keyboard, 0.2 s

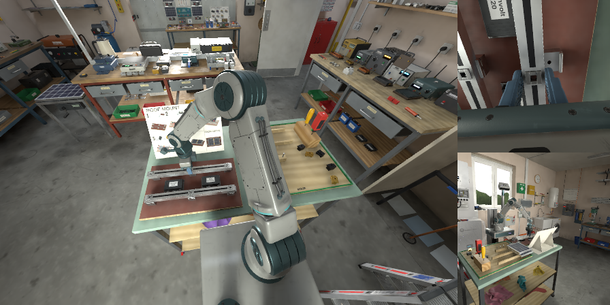R -195 643 441, 0 100 -1, -14 1 99, 30. Base. Camera 738, 0 76 65, 100 0 0

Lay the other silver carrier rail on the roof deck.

> a2 f9 w18 x10
